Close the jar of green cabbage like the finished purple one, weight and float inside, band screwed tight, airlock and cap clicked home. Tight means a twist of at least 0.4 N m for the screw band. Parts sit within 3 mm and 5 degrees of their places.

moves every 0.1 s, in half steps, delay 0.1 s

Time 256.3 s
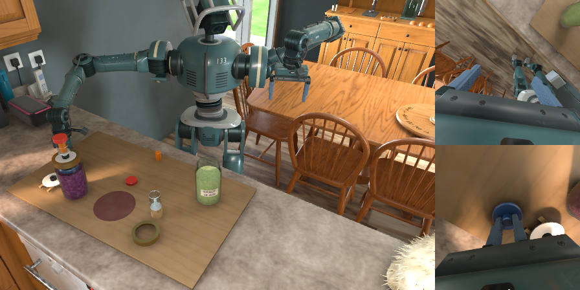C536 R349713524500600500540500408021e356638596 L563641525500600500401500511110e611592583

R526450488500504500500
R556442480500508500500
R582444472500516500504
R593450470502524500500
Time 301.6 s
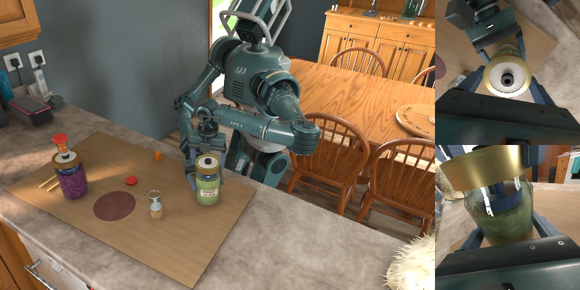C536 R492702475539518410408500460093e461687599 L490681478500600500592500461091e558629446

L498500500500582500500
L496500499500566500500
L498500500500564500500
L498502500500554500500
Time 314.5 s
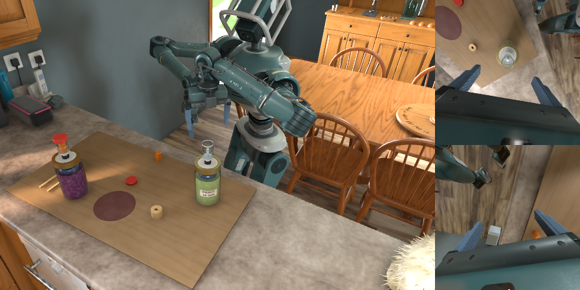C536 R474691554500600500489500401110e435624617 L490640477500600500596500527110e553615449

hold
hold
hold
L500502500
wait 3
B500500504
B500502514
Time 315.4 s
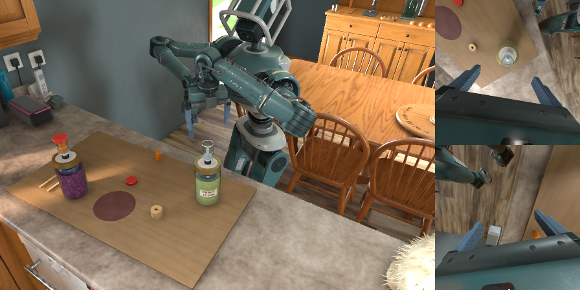C536 R474691554500600500489500401110e435624617 L490640477500600500596500527110e553615449

B499505529
B498508544
L503502496500500500500 B497510556
B497512566
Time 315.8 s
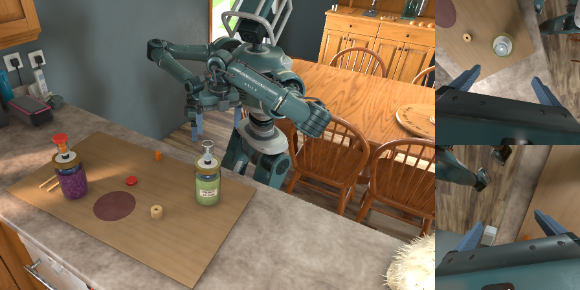C536 R479691543501600500501500400110e433624601 L504640469500600500593500538110e570615448

L500500500 B497513573
B496513576
B496513576
B497512570
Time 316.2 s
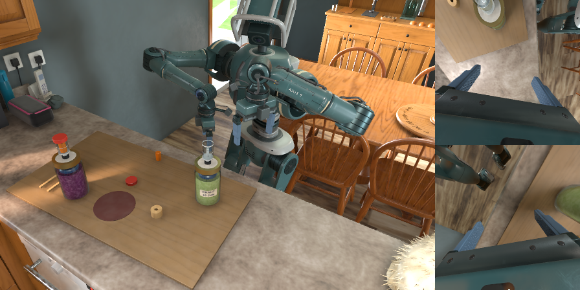C536 R491691528501600500519500402110e434624580 L529640459500600500584500555110e593615451

B497511563
B498509551
B498506539
B499504524
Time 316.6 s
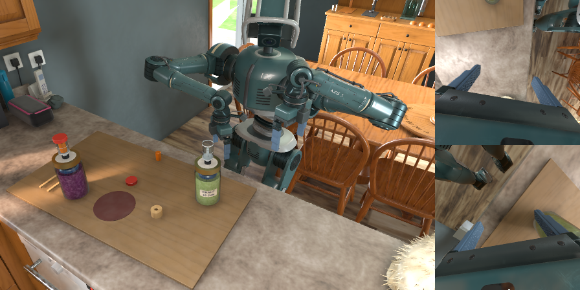C536 R504691516500600500536500407110e439624556 L553640455500600500573500568110e619615458

hold
hold
hold
hold
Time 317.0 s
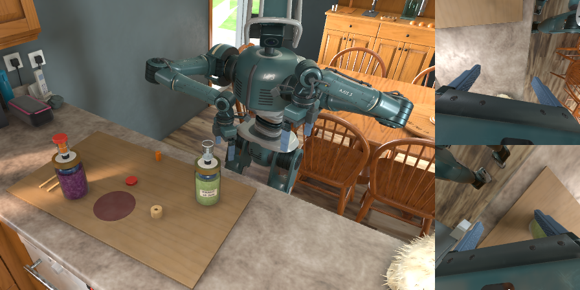C536 R506691515500600500538500408110e441624551 L556640455500600500571500570110e625615461

hold
R470504509500500500460
R436508519500500500460
R408508528500500500460
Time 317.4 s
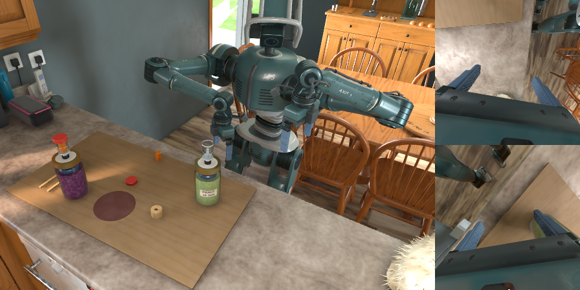C536 R502692516500600500538500408103e439624553 L557640455500600500571500570110e625615461

R397506533500500500460
R391504533500500502460
R389504533500500502462
R388504535e474500603
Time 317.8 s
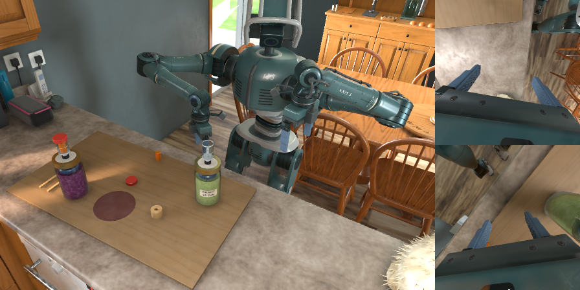C536 R481693522500600499538499408067e429626572 L556640455500600500571500570110e625615461

R388504535
R391504533
R389508533502500502500
R391516533
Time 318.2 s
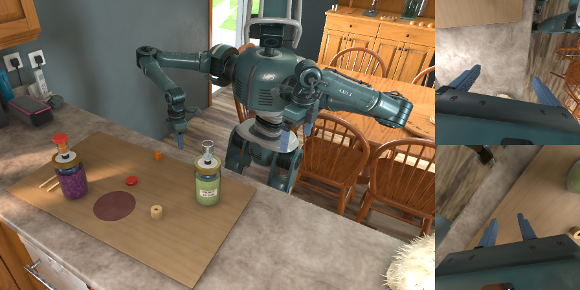C536 R458694529501600499538499408042e424628593 L556640455500600500571500570110e625615461

R397524533
R425536523
R453540514
R479526506
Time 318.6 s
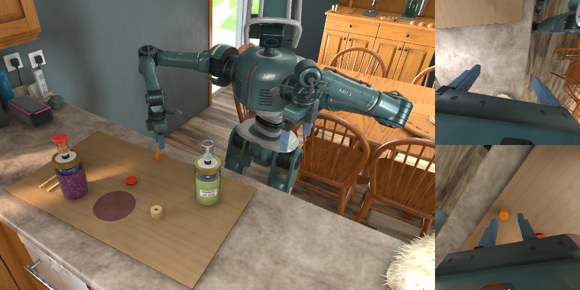C536 R439700534501600500539500408042e424631606 L556640455500600500571500570110e625615461

R494510501
hold
hold
R497516504
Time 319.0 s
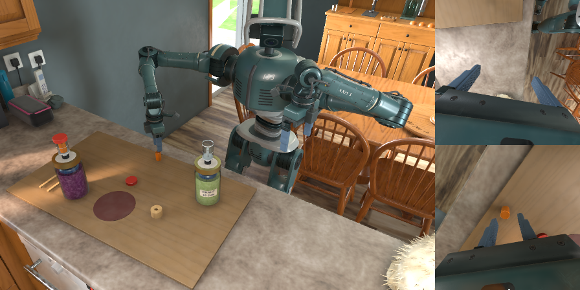C536 R438702535500600500539500408042e424633607 L556640455500600500571500570110e625615461

R494530509
R496534509e500506500
R497526504
R500520500
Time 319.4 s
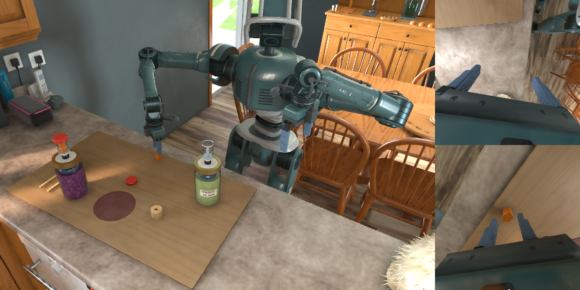C536 R437708536500600500538500408042e424634607 L556640455500600500571500570110e625614461

R500518500
hold
R500504500
hold
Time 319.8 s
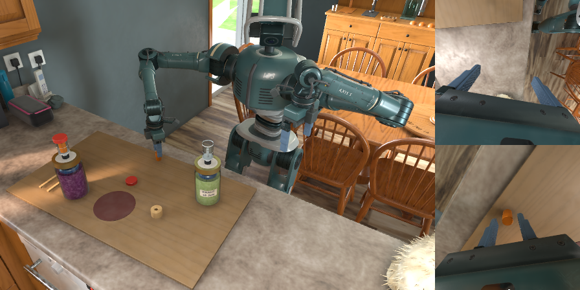C536 R437710536500600500538500408042e424635607 L556640455500600500571500570110e625614461

hold
R500500500500500500478
hold
hold
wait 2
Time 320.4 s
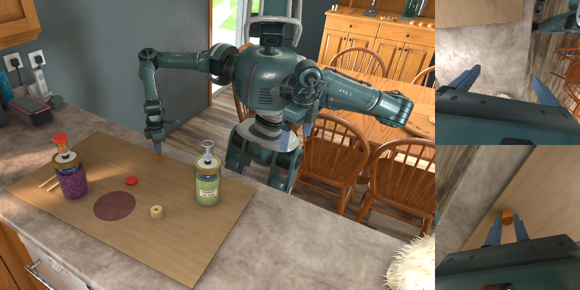C536 R437710536500600500539500408022e424635607 L556640455500600500571500570110e625614461

hold
R500488500
R502466498
R508440491
R515418482
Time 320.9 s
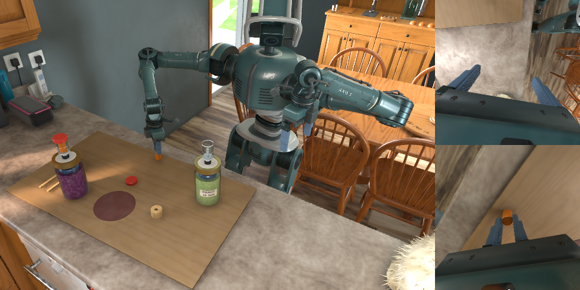C536 R437707536500600500538500408022e424634608 L556640455500600500571500570110e625614461

R525408472
R533406461e501458462
R541410454
R543414451
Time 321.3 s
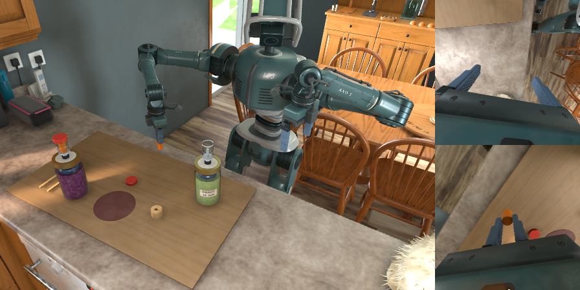C536 R442689531500600500539500408022e424628603 L556640455500600500571500570110e625614461

R548418448
R551422444
R553426440
R556428437e523454427
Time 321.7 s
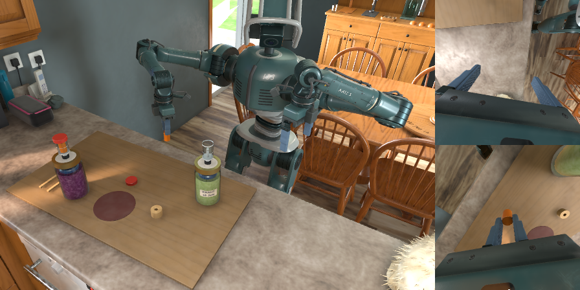C536 R451672520500600500539500408022e425619591 L556640455500600500571500570110e625615461

R558434437
R558436435
R560440434
R561442432
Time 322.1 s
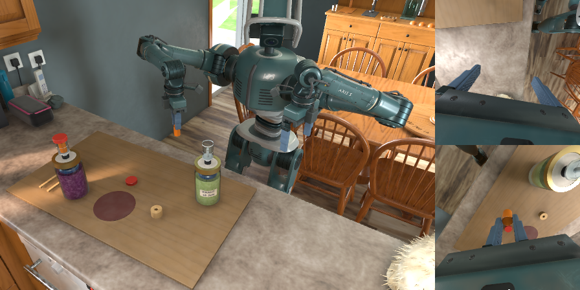C536 R463658507499600500539501408022e431610575 L556640455500600500571500570110e625615461

R563446432
R565450430e560466427
R565456428
R566460426
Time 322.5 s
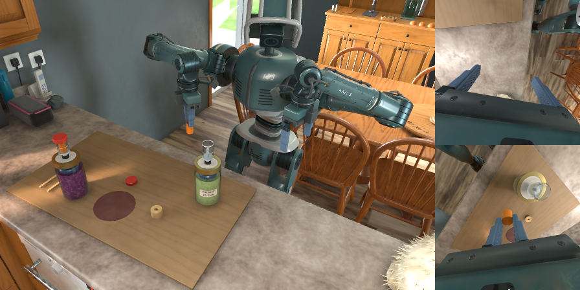C536 R476646493499600501539501408022e442604559 L556640455500600500571500570110e625615461

R558476435
R543492451
R526502470
R510502488
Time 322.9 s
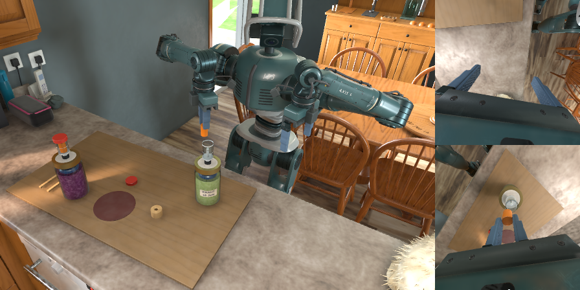C536 R489641480499600501539501408022e456601546 L557640455500600500571500570110e625615461

hold
hold
hold
hold
R500520500
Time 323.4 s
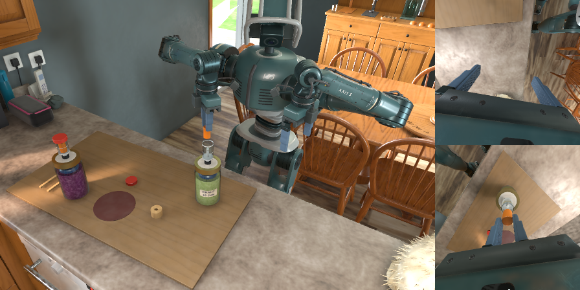C536 R490641479499600500539500408022e457601544 L556640455500600500571500570110e625615461

R502536500
R502536502
R500524502
R500520500
